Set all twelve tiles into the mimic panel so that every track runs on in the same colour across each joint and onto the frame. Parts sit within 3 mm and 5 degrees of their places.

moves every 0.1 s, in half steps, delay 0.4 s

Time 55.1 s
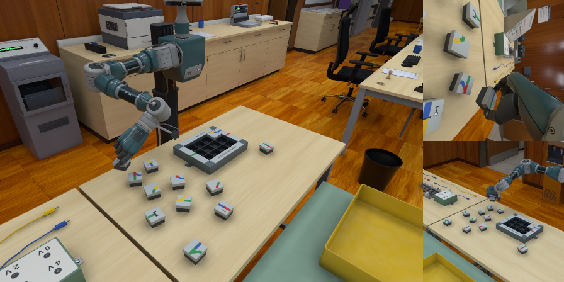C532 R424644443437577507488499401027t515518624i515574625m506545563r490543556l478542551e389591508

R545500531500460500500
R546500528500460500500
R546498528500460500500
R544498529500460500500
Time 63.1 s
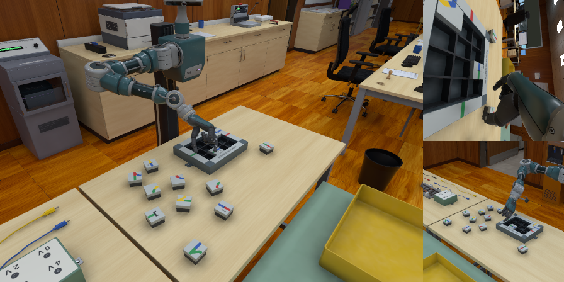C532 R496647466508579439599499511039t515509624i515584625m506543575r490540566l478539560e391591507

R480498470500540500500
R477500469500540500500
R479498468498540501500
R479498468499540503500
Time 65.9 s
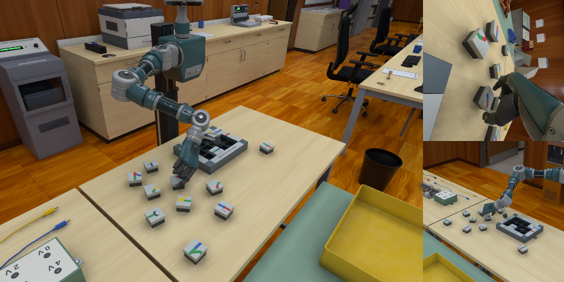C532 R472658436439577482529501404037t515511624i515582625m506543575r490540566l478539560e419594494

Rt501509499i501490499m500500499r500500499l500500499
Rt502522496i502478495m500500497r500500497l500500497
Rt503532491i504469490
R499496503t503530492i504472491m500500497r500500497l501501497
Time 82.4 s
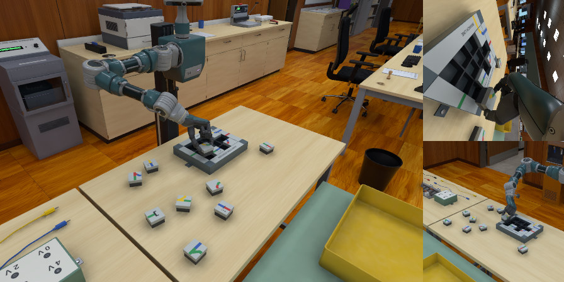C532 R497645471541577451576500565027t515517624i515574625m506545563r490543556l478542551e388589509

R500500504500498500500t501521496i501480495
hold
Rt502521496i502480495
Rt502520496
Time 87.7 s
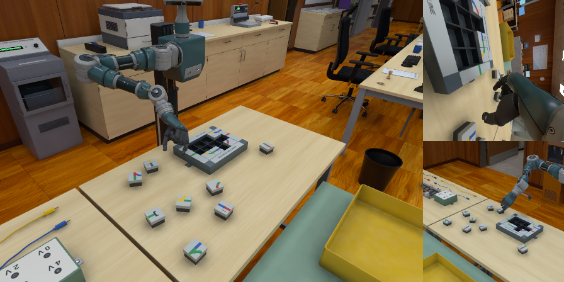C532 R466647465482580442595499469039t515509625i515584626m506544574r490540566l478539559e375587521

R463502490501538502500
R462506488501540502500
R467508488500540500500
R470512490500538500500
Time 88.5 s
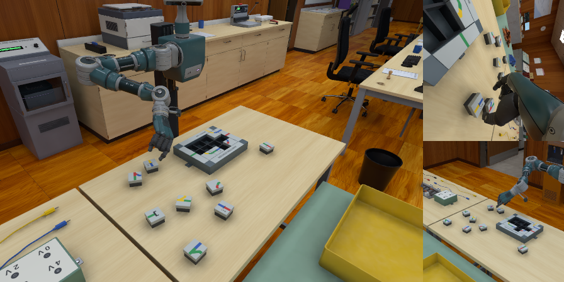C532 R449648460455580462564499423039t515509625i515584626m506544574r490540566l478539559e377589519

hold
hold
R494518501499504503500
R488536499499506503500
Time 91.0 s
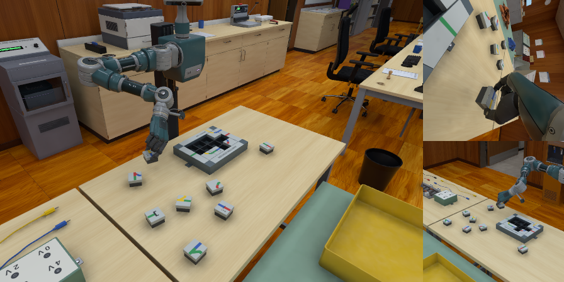C532 R445647459447580470551501414026t515519624i516575626m506544564r490541557l478541552e380589516

R542500530500460500500
R542498530500460500500
R542498530500460500500
R543498532499458498500
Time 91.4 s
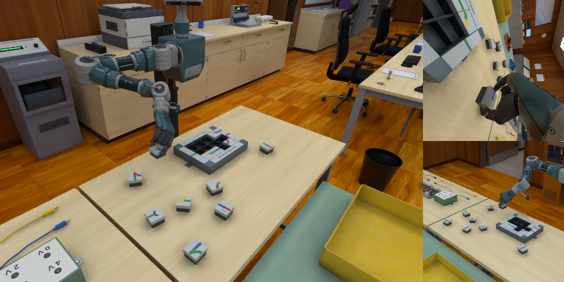C532 R452645464459580456574501433026t515519624i516575626m506545562r490542556l478541551e375589521

R542500530499458498500
R542500530500458500500
R541498528502460499500
R542498530502460499500
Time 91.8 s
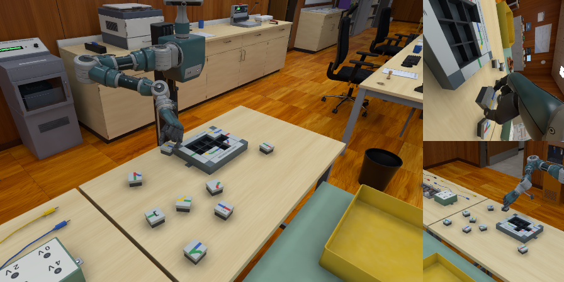C532 R461645469473579446590501457026t515519624i516575626m506545562r490542556l478541551e374588522

R541498528499460498500e503500496
R543498527499458498500
R543498527499458498500
R543500527502458499500
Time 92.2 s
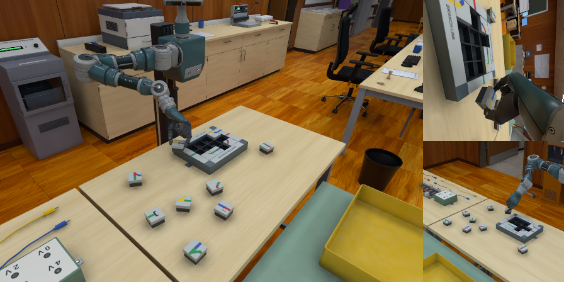C532 R471645475490580440599501485026t515519624i516575626m506545562r490542556l478541551e374587523

R543500527500460500500
R543500527500460500500
R541500528500458500500
R538500526500458500500
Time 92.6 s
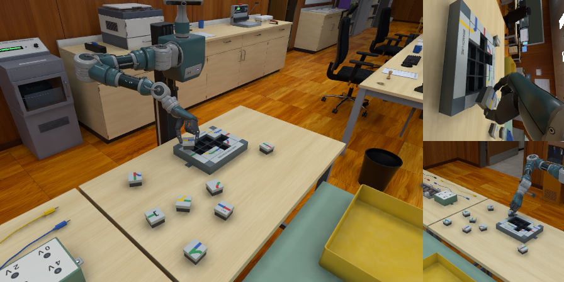C532 R480645480508579440599501514026t515519624i516575626m506545562r490542556l478541551e375586521

R533504521500460500500
R530506519500460500500
R523508515500462500500
R518508513500466500500
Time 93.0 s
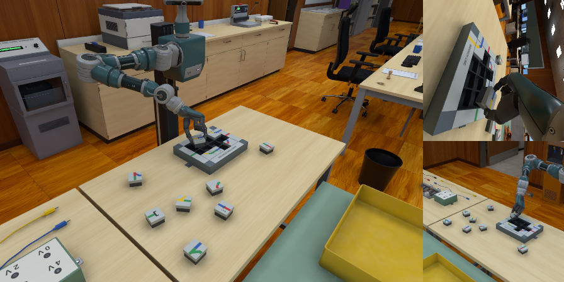C532 R490645485525580445591501542026t515519624i516575626m506545562r490542556l478541551e380586516

R513506512500476500500
R508502507499486498500
hold
R502500504500498500500
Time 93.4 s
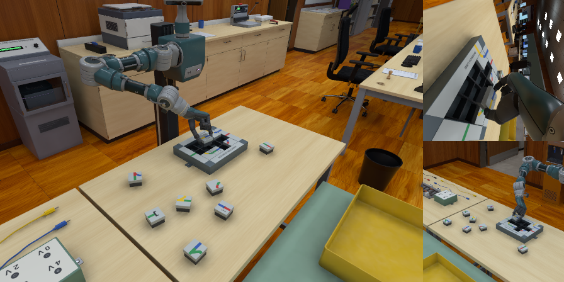C532 R496646489539580455575500566026t515519624i516575626m506545562r490542556l478541551e385587512

hold
Rt502517497r500501500
hold
hold
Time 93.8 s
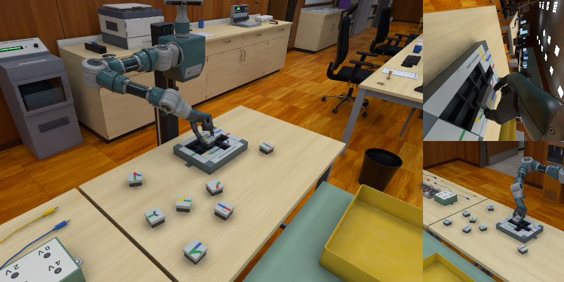C532 R498647490545580460567500575026t515519624i516575626m506545562r490542556l478541551e387588510

R507504505499498516500
R513512504499498530500
R514522502499500530500
R506524499498502519500
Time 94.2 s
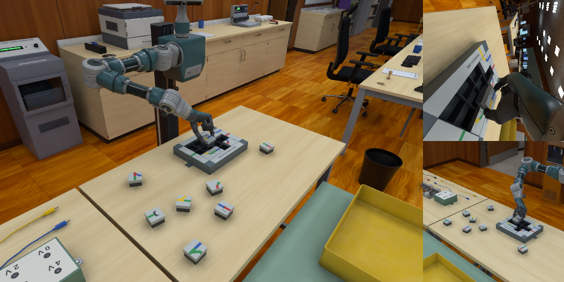C532 R498647490545580460566500575026t516519624i516575626m506545562r490543556l478541551e387588510

R504516503
R505508506500500500500
R503506505501500488500
R496508505501500479500
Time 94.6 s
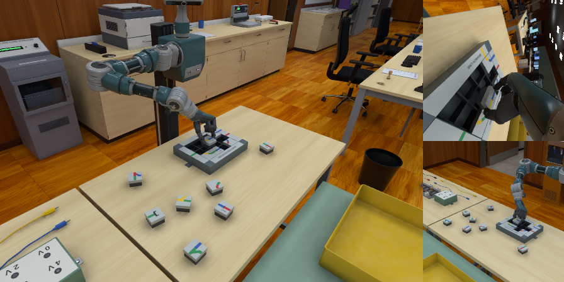C532 R500650490533586460565510575026t516519624i516575626m506545562r490543556l478541551e393590505

R488506504501498475500t501517497i500486497
R488506504501500479500
R492512502501500488500i501486497
R496518502500500496500
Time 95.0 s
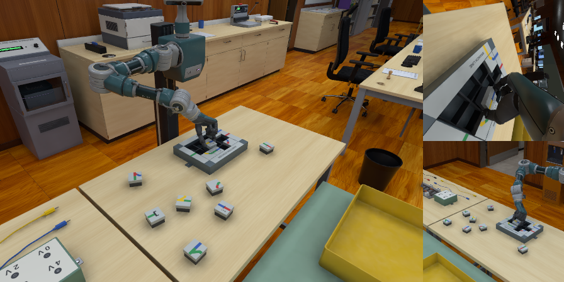C532 R501653490532586460565510575027t516517625i516574626m506545562r490543556l478541551e394591504

R499514503t502516497i502487497
hold
R499498503
Rt501520496i502482496
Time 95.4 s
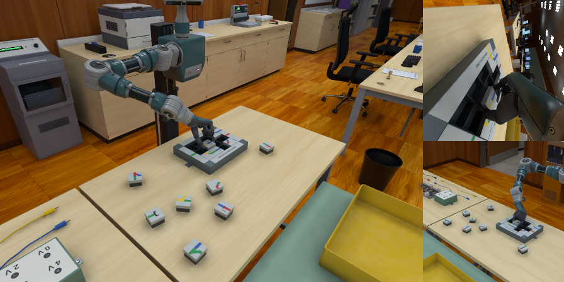C532 R499655490544581461566501575027t516518625i514574625m506545562r490543556l478541551e390589508

Rt501521496i502480496
Rt501517497i502484497
R500496504t500505499i501495499
Rt500499500i500501500
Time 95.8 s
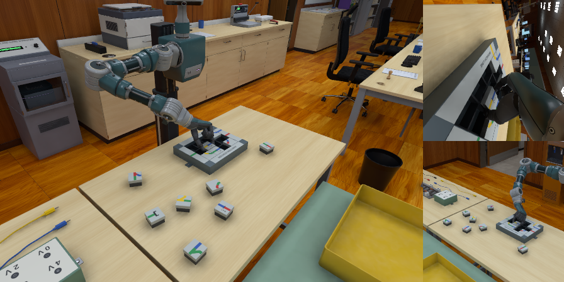C532 R499657490544581461566501575027t516518624i515575625m506545562r490543556l478541551e390590507

Rt500498500i500501500
Rt500498500i500502500
Rt500498500i500502500
Rt500495500i500505500m500500502r500499501l500499501
Rt499494500i500506500m500499506r500498504l500499504
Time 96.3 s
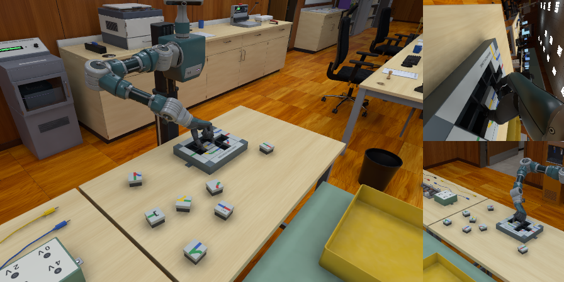C532 R499657490544581461566501575028t516517624i515576625m506545562r490543556l478541551e390590508

R501498502m500498507r500499503l500499503
Rm500499507r500499507l501499505
R499492503m500500505r500499505l501499504
R500484504m500501504r500499505l501499504
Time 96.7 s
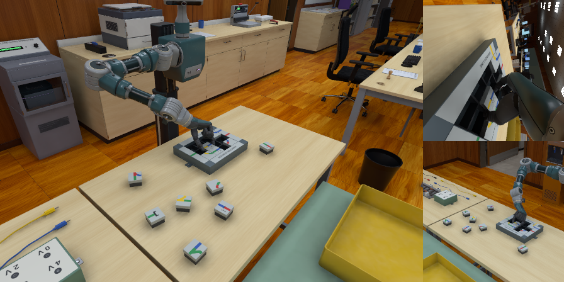C532 R499656490544581461566501575033t516514625i515579625m506545563r490543556l478541551e390590508

R500474504r500500502
R500464504
R499458503r500500501
R501458502
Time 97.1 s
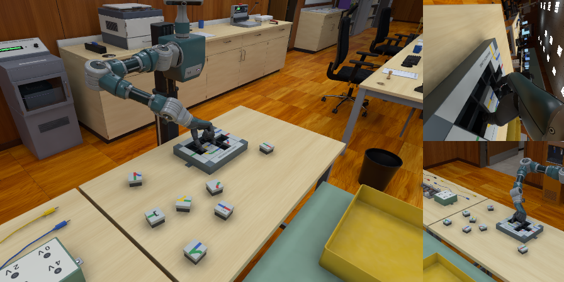C532 R499656490544581461566501575039t515510624i515584625m506543572r490540563l478539557e390589508

R501466502
R500474504
R500482504
hold
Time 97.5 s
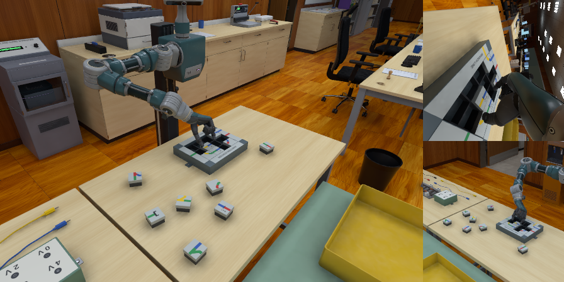C532 R499649490544581461566501575039t515509624i515584625m506544574r490540566l479539559e388589509

hold
hold
B500498500
B500494500
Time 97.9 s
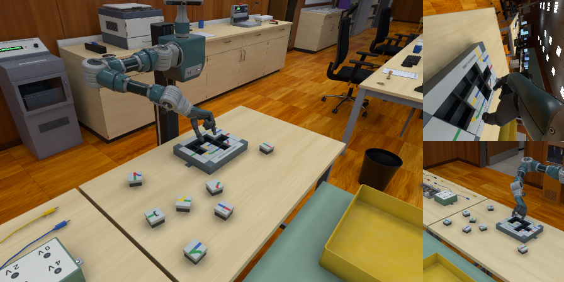C532 R499644490544581461566501575039t515509624i515584625m506544574r490540566l479539559e387588509

B500487500
B500479500
B500471500
B500465500
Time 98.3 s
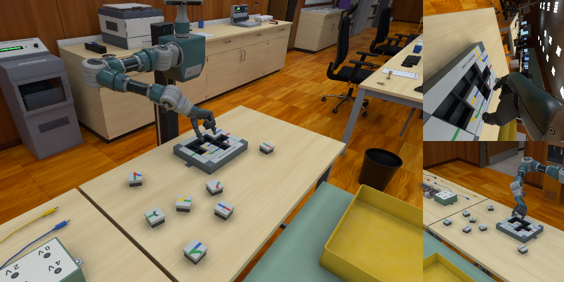C532 R499644490544581461566501575039t515509624i515584625m506544574r490540566l479539559e387588509

B500460500
B499456500
B499453500
B500451500
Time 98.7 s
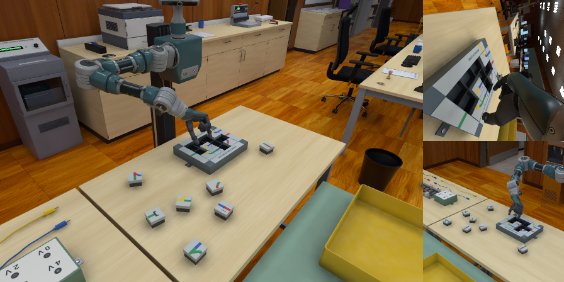C532 R493644482544581461566501575039t515509624i515584625m506544574r490540566l479539559e383588503

B500450500
B500449500
B500450500
B500453499
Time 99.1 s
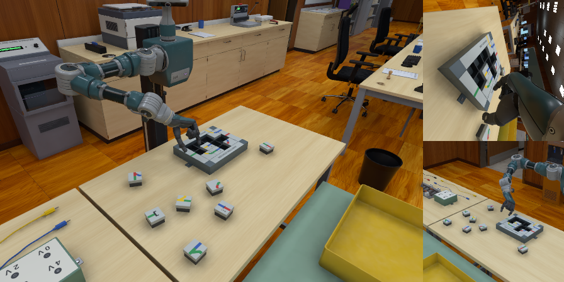C532 R482644468544581461566501575039t515509624i515584625m506544574r490540566l479539559e372588489

B499457499
B499461500
B500466500
B500472500
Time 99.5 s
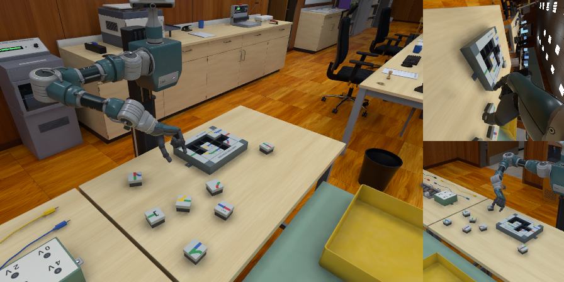C532 R469644451544581461566501575039t515509624i515584625m506544574r490540566l479539559e360588472

B500479500
B500486501
hold
hold
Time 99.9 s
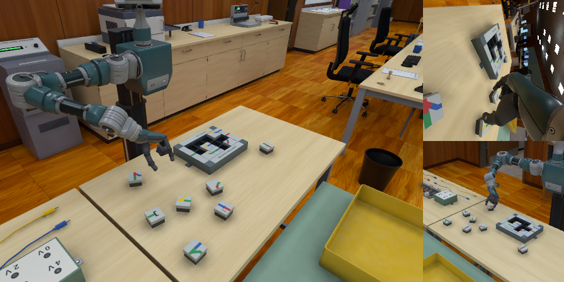C532 R460644439544581461566501575039t515509624i515584625m506544574r490540566l479539559e349588459

hold
hold
hold
R510502497500514500500
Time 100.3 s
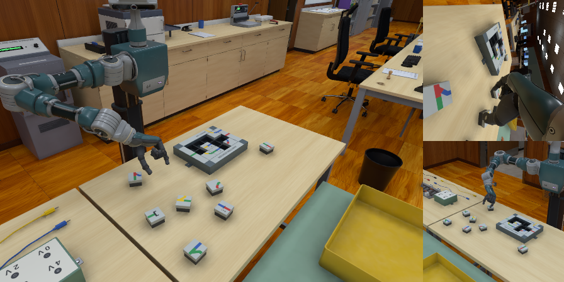C532 R457644435544581461566501575039t515509624i515584625m506544574r490540566l479539559e346588454

R526502494499528498500
R542502490499536498500
R552504483499538498500
R561504478497540499500
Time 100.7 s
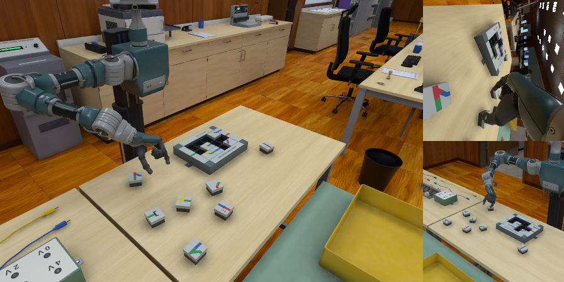C532 R457644435544581460567501575039t515509624i515584625m506544574r490540566l479539559e346588454

R564506476497540499500
R566506475497540499500
R565506474497540499500
R564504472497540499500
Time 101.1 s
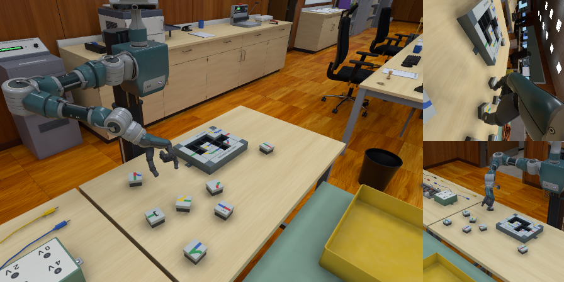C532 R466645430533580450583501555039t515509624i515584625m506544574r490540566l479539559e351590450

R564504472497540499500
R564502472497540499500
R567500473497540499500e592526482
R566500471497540499500e597520487
